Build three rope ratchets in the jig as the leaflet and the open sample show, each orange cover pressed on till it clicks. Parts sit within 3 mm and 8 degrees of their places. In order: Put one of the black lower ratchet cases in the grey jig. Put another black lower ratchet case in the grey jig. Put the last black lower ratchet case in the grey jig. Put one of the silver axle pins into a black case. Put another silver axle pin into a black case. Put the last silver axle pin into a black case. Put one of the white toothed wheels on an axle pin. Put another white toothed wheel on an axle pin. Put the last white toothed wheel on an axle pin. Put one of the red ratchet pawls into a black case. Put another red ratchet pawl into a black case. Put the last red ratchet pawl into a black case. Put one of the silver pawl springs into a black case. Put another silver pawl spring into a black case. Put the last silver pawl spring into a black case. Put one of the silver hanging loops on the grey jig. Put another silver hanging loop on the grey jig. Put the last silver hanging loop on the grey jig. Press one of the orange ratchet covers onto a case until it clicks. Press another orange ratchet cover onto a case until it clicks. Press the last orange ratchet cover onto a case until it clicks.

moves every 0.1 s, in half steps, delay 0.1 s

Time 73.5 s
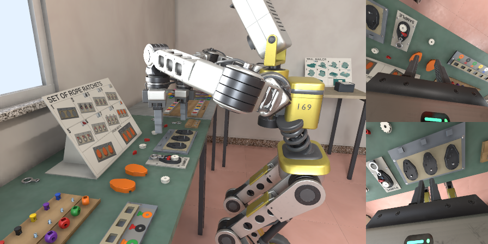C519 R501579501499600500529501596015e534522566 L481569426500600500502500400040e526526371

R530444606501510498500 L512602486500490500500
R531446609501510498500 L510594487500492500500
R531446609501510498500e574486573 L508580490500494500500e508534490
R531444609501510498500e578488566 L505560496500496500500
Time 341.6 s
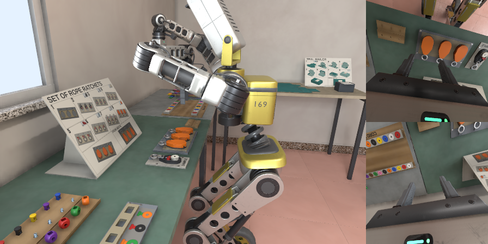C519 R469533584500600500478500402062e530508609 L501568523500600500479500402062e470515458

hold
hold
hold
hold
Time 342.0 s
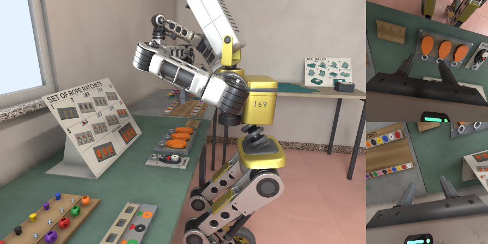C519 R469533584500600500478500402062e530508609 L501568523500600500479500402062e470515458

hold
hold
hold
hold
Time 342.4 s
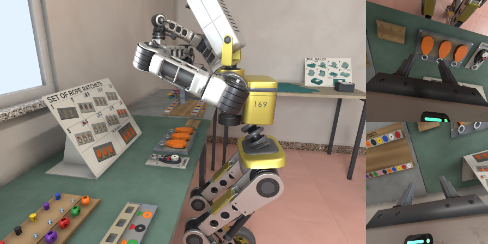C519 R469533584500600500478500402062e530508609 L501568523500600500479500402062e470515458

hold
hold
hold
hold
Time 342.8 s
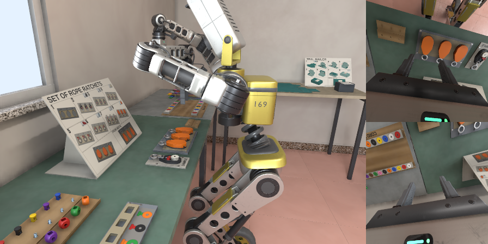C519 R469533584500600500478500402062e530508609 L501568523500600500479500402062e470515458

hold
hold
hold
hold
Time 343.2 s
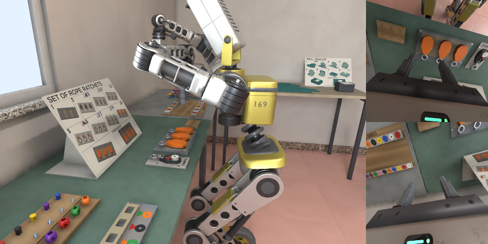C519 R469533584500600500478500402062e530508609 L501568523500600500479500402062e470515458

hold
hold
hold
hold
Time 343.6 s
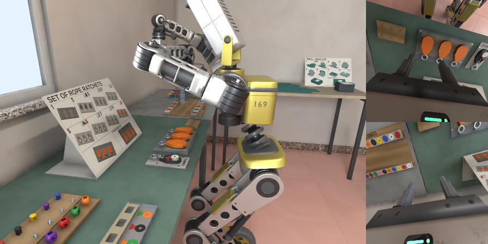C519 R469533584500600500478500402062e530508609 L501568523500600500479500402062e470515458

hold
hold
hold
hold
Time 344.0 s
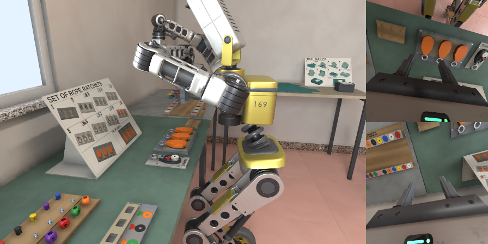C519 R469533584500600500478500402062e530508609 L501568523500600500479500402062e470515458

hold
hold
hold
hold
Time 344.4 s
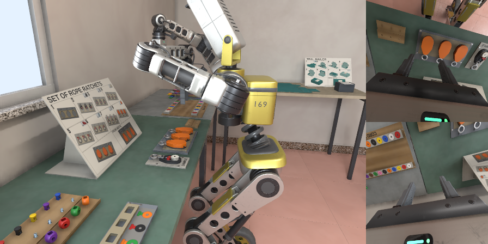C519 R469533584500600500478500402062e530508609 L501568523500600500479500402062e470515458

hold
hold
hold
hold
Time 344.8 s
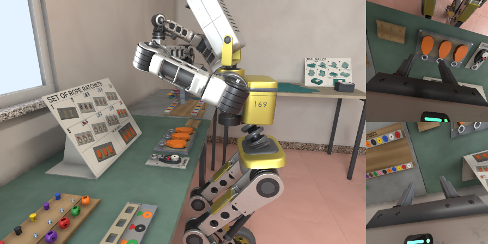C519 R469533584500600500478500402062e530508609 L501568523500600500479500402062e470515458

hold
hold
hold
hold
